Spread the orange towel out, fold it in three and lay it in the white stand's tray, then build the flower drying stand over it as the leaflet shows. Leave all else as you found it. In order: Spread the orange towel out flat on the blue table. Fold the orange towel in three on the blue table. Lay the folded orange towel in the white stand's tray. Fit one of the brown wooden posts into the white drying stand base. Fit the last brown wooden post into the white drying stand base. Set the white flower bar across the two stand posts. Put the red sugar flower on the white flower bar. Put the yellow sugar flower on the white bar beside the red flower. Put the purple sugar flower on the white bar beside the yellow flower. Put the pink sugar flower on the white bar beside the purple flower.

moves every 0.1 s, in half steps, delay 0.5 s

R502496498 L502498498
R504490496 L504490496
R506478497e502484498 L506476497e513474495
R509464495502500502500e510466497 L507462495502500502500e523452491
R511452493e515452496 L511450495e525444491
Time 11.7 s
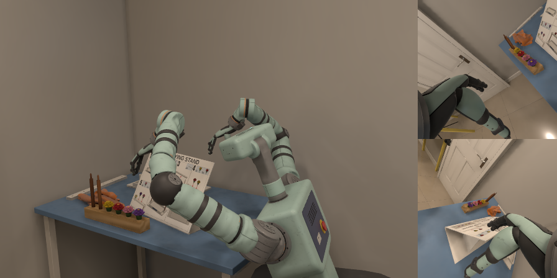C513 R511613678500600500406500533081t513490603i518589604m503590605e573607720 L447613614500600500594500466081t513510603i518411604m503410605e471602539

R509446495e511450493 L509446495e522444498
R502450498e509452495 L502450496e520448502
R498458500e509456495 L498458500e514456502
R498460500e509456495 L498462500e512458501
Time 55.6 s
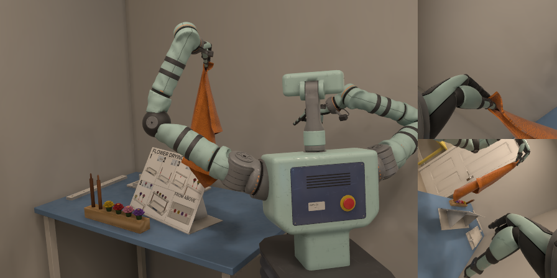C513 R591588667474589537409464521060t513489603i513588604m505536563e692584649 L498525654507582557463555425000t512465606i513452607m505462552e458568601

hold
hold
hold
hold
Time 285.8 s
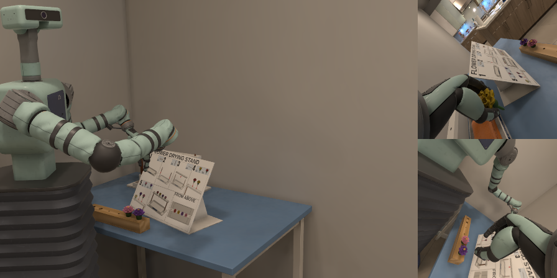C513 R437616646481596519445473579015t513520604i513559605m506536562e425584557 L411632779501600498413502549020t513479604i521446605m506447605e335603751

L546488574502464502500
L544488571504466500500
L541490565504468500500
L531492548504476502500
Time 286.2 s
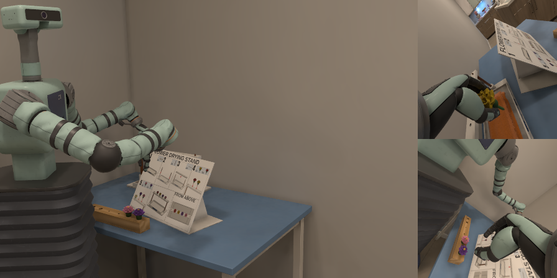C513 R437616646481596519445473579015t513520604i513559605m506536562e425584557 L422630797501600499403501523020t513479604i521446605m506447605e349600756

L519494528504484502500
L507494513
hold
hold
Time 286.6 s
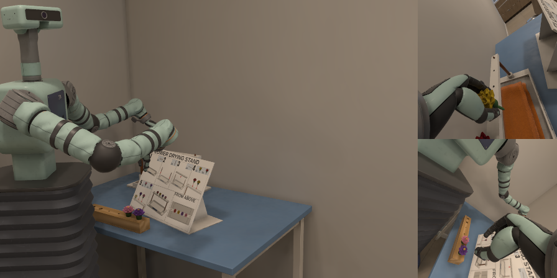C513 R437616646481596519445473579015t513520604i513559605m506536562e425584557 L432628813501600498400501496020t513479604i521446605m506447605e363593760

hold
hold
hold
hold
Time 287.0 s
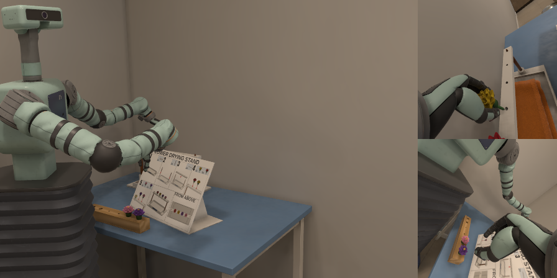C513 R437616646481596519445473579015t513520604i513559605m506536562e425584557 L435628818500600499401500489020t513479604i521446605m506447605e367590761

hold
hold
L498494496
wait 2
Lt502496499m500501499
L498498496500498498500
L500500496
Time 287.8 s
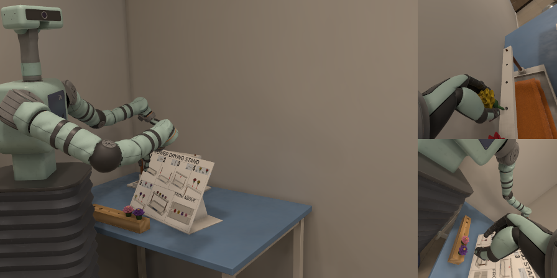C513 R437616646481596519445473579015t513520604i513559605m506536562e425584557 L435628817500600500401500489020t513479604i521446605m506447605e367590761

L502502496500500498500
L502502496
L500504498500500498500
L498506498500500496500
L498506498
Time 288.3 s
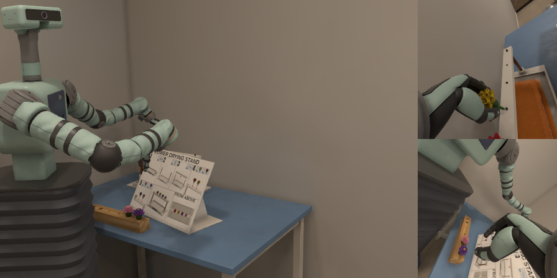C513 R437616646481596519445473579015t513520604i513559605m506536562e425584557 L435628817500600500401500489020t514479604i521446605m506447604e367590760

L496504498
L496506498
L498508498
L498506498t499496499m500501500
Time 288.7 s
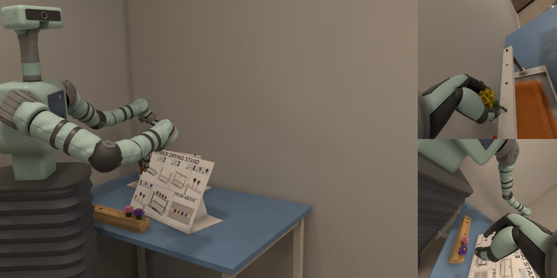C513 R437616646481596519445473579015t513520604i513559605m506536562e425584557 L436630817502600500401502489020t514479604i521446605m506447604e367591760

L498506496
L498506496
L496506498
L496506498
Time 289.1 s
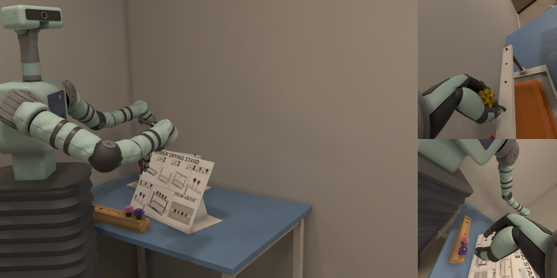C513 R437616646481596519445473579015t513520604i513559605m506536562e425584557 L436632817503600500401503489020t514479604i521447605m506447604e368592759

L498506498
L498506498
L498506496500500500500
L498506496
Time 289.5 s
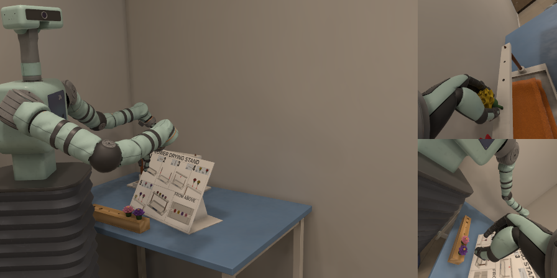C513 R437616646481596519445473579015t513520604i513559605m506536562e425584557 L436634817503600500401503489019t513479604i521447605m506447605e368592759

L498506498
L498504498
L498504498
hold
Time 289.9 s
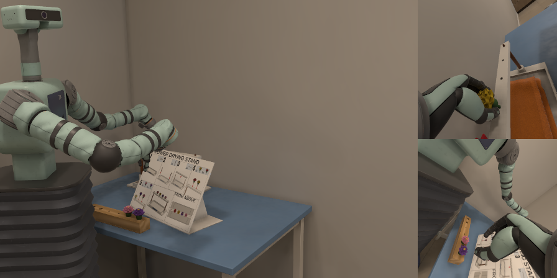C513 R437616646481596519445473579015t513520604i513559605m506536562e425584557 L436637817503600500401502489019t513479603i521447605m506447605e369593759

hold
hold
Lt500498500i500501500
Lt500499500i500501500m500501500
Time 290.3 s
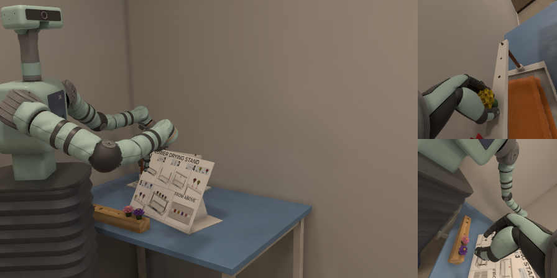C513 R437616646481596519445473579015t513520604i513559605m506536562e425584557 L436639817502600500401502489019t513479603i521447605m506447605e369593758

Lt500501500i500499500m500499500
Lt500502500i500498500m500498500
Lt500502500i500497500m500497500
Lt500503500i500497500m500496500
Lt500509501i500489500m500489501
Lt500514501i500484500m500484501
Lt500514501i499484500m500484501
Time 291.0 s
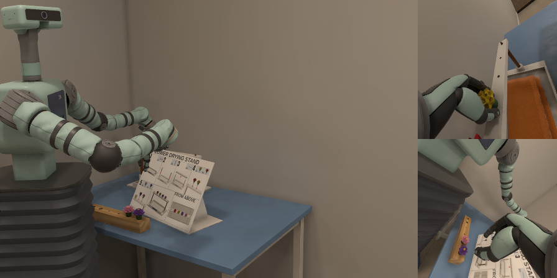C513 R437616646481596519445473579015t513520604i513559605m506536562e425584557 L436640817502600500401502489022t513480604i521445605m506446605e369593758

Lt500509500m500489500
Lt500503500
hold
L496490498
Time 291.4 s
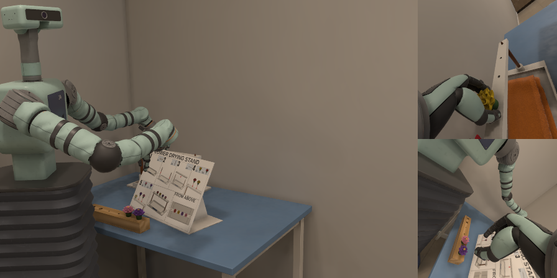C513 R437616646481596519445473579015t513520604i513559605m506536562e425584557 L436640817502600500401502489039t513488605i521436606m506437605e369593758

L496476498
L496458496
L495438491500502500500
L485440476500508500500
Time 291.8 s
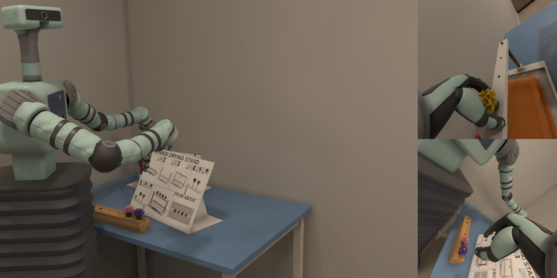C513 R437616646481596519445473579015t513520604i513559605m506536562e425584557 L436640817502600500401502489058t513496605i520426606m506426605e369593758

L471458454498516498500
L459478435498524498500e445534486
L447498418498532498500
L442510407496534498500
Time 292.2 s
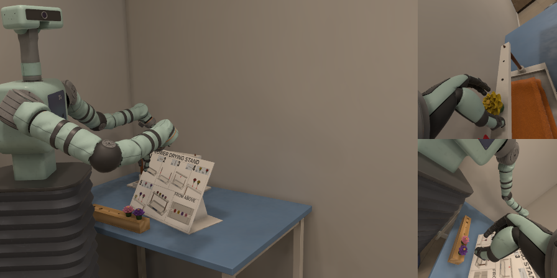C513 R437616646481596519445473579015t513520604i513559605m506536562e425584557 L436631817502600500401502489058t513496605i520426606m506426605e367592759

L440514405496536498500
L440514405496536498500
L440514405496536498500
L440514405496536498500e438520465
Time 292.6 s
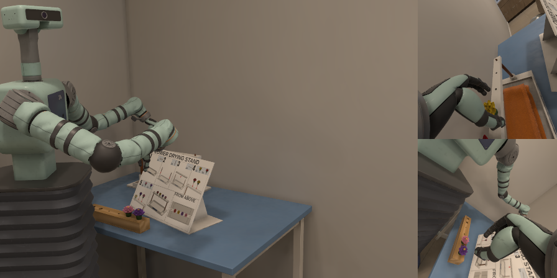C513 R437616646481596519445473579015t513520604i513559605m506536562e425584557 L428627803504600500400504507058t513496605i520426606m506426605e354598757

L440512405496536498500e440518463
L446514403496536498500e446514464
L458518405496536500500e455512467
L477520403498536500500e473514471
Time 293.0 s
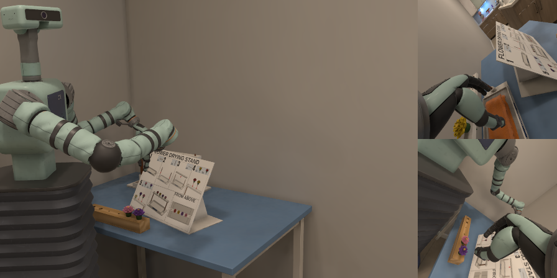C513 R437616646481596519445473579015t513520604i513559605m506536562e425584557 L415630783505600498406505533058t513496605i520426606m506426605e337605750

L499526401500536500500e495518473
L515530399500536500500e513522477
L526530398500534500500e524524481
L530530399502534500500e532526481
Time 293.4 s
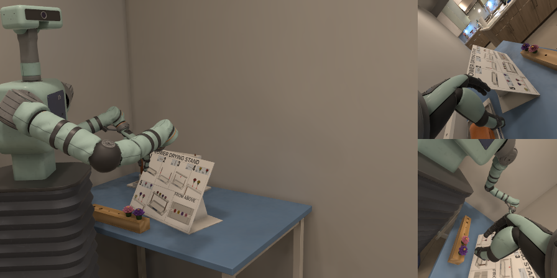C513 R437616646481596519445473579015t513520604i513559605m506536562e425584557 L404634762505600496418507556058t513496605i520426606m506426605e325608742

L529528401502534500500e538524480
L528528398500534500500e541524476
L526528398502534500500e545526475
L525528400502534500500e549526473
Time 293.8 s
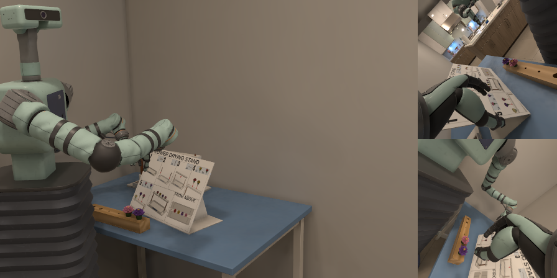C513 R437616646481596519445473579015t513520604i513559605m506536562e425584558 L407641740504600496435506576058t513496605i520426606m506426605e326613736

L527528400502534500500e553524472
L527528400502534500500e556520468
L527528400502534500500e559520462
L527528404502534500500e559518460
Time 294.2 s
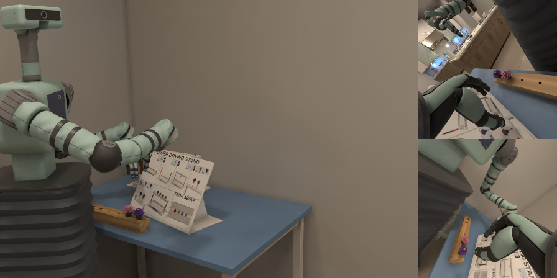C513 R437616646481596519445473579015t513520604i513559605m506536562e425584558 L413648718502600497458503591058t513496605i520426606m506426605e335619731

L524526408502532500500e559514458
L519520424500526500500e548510463
L512514447500518500500e533506472
L508506469500510500500
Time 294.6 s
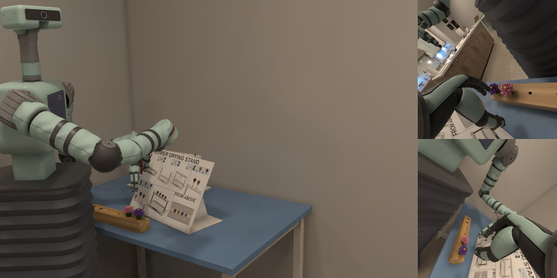C513 R437616646481596519445473579015t513520604i513559605m506536562e425583557 L420655696501600499483501599058t513496605i520426606m506426605e347624724

L501500488
hold
hold
hold
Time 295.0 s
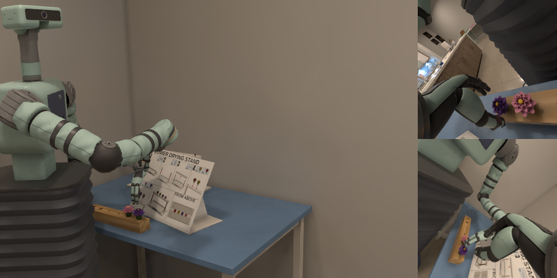C513 R437616645481596519445473579015t513520604i513559605m506536562e425584557 L425660680500600500503500600058t513496605i520426606m506426605e358626716

hold
hold
hold
hold
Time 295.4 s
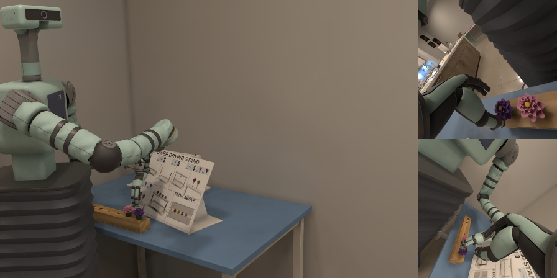C513 R437616645481596519445473579015t513520604i513559605m506536562e425584557 L425661678500600500505500600058t513496605i520426606m506426605e359626715

hold
L498498502
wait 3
L498508500
L498522500
L498538498
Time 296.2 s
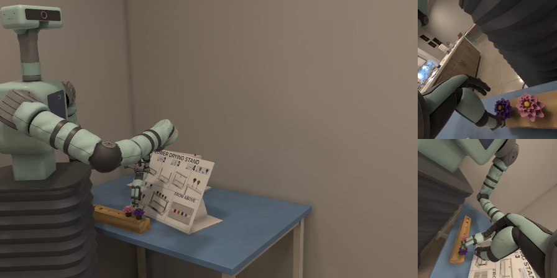C513 R437616645481596519445473579015t513520604i513559605m506536562e425584557 L425661679500600500505500600058t513496605i520426606m506426605e359626716

L500552498
L500552498
L498542498
L498528498e502500502
L498514500e503498512
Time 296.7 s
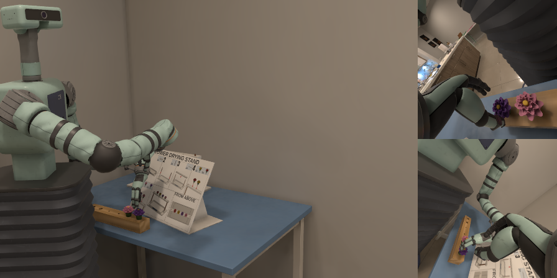C513 R437616645481596519445473579015t513520604i513559605m506536562e425584557 L425665679500600500505500600058t513496605i520426606m506426605e358627714

L498504502e501498508
Le502498504
hold
Lt500499500i500502500m500503500
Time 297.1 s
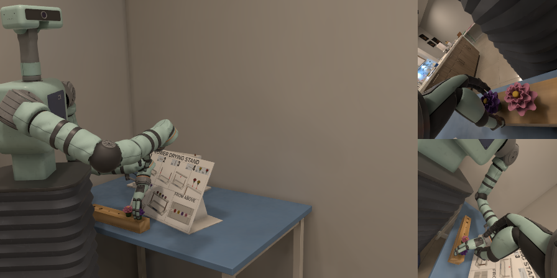C513 R437616645481596519445473579015t513520604i513559605m506536562e425584557 L425676678499600500505500600058t513496605i520426606m506426605e358627711

Lt500497500i500504500m500505500
hold
Lt500496500i500504500m500505500
Lt500497500i500504500m500505500
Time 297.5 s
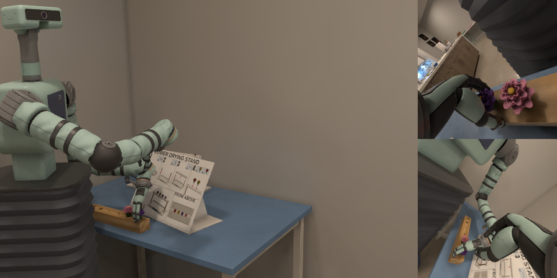C513 R437616645481596519445473579015t513520604i513559605m506536562e425583557 L425677678500600500505500600057t513496605i520426606m506426605e358627713

Lt500496500i500504500m500505500
Li500504500m500505500
Lt500496500i500505500m500505500
Lt500496500i500505500m500506500
Lt500496500i500506500m500506500
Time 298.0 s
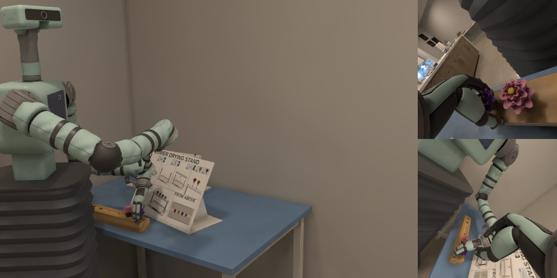C513 R437616645481596519445473579015t513520604i513559605m506536562e425584557 L425677678500600500505500600049t513493605i520430606m506431606e358627713

Lt500495500i500506500m500506500
Lt500495500i500506500m500506500
Lt500495500i500506500m500506500
Lt500495500i500506500m500506500
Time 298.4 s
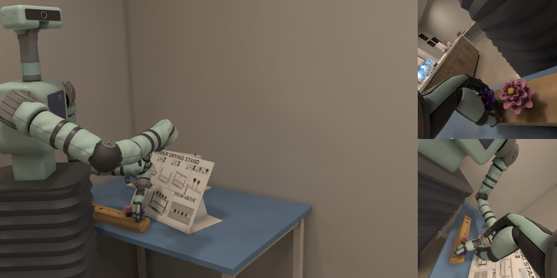C513 R437616645481596519445473579015t513520604i513559605m506536562e425584557 L425677678500600500505500600040t513489605i520435606m506437606e358627713

Lt500499500i500506500m500504500
Lt500496499i500502499m500502499
Lt500493498i500502499m499502498
L498498500
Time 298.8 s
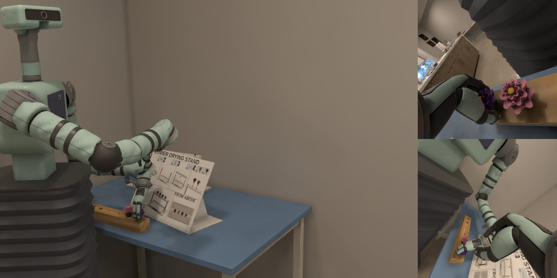C513 R437616645481596519445473579015t513520604i513559605m506536562e425584557 L425677678500600500505500600028t513484605i520442606m506444606e358627713

hold
Lt500497500m500503499
hold
L498496500
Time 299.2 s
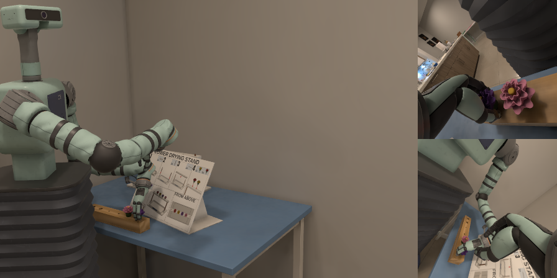C513 R437616645481596519445473579015t513520604i513559605m506536562e425584557 L425677678500600500505500600024t513483605i520446606m506447606e358627713

L498490500
L498484500
L498474500
L498464500
L498456500
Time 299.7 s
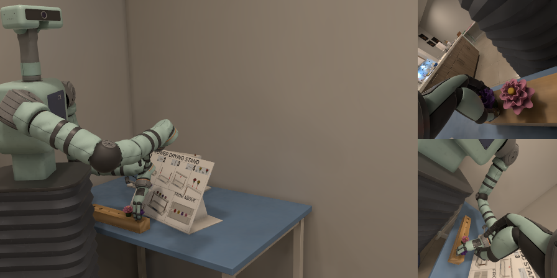C513 R437616645481596519445473579015t513520604i513559605m506536562e425584557 L425677678500600500505500600021t513480604i520446605m505447605e358627713

L498450500
L498442504e506494519
L495436511500496500500e503492525
L489436529500490500500e490488537
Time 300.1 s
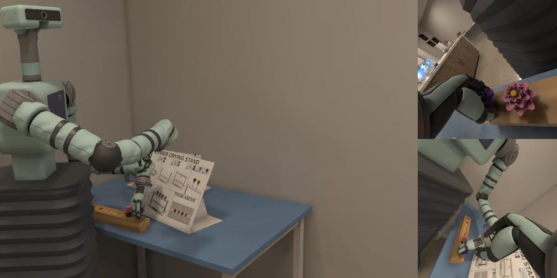C513 R437616645481596519445473579015t513520604i513559605m506536562e425584557 L425673678500600500505500600021t513480604i520446605m505447605e358627715

L480442552498482500500e473484547
L471454575498476500500e450482549
L464466589498472500500t501497500i499503499e437482543
L463470594498468500500e431480539
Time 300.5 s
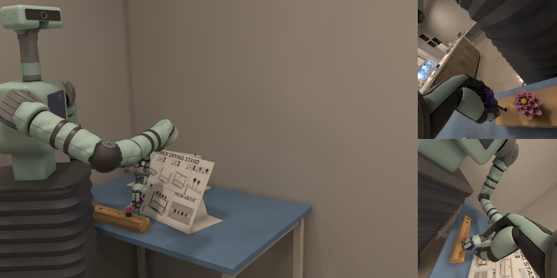C513 R437616645481596519445473579015t513520604i513559605m506536562e425584557 L425662679500600500504500600021t513480604i520446605m505447605e359625720

L463470594498468500500e434476535
L463470594498468500500e436472531
L465470595498468500500e439472525
L465472593498470500500e443472520
